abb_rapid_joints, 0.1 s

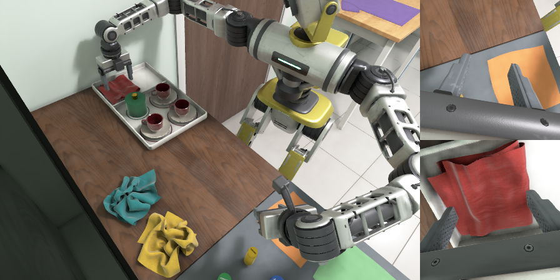R joints 78 95 -86 88 91 -82 92, 328 -572 46, 1 0 -100, -99 15 -1, 94. L joints 89 39 -84 67 125 -102 -97, 473 184 147, -40 -47 -79, -76 65 0, 52. Torso joints 316. Base. Camera 813 236 750, -53 -38 -76, -63 78 5
T_ROB_R: MoveAbsJ [78.5,94.8,-86.1,88.5,91.2,-82.1,92.2], vmax, fine, tool0;
T_ROB_R: g_MoveTo 94.1;
T_ROB_L: MoveAbsJ [89.2,39.5,-84.1,67.1,125.0,-101.8,-97.4], vmax, fine, tool0;
T_ROB_L: g_MoveTo 52.0;
Set_torso [316.2];
Set_base [0.0,0.0,0.0];

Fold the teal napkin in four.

T_ROB_R: MoveAbsJ [79.0,95.0,-85.2,88.7,91.1,-83.5,92.2], vmax, fine, tool0;
Set_base [-0.2,0.0,0.0];
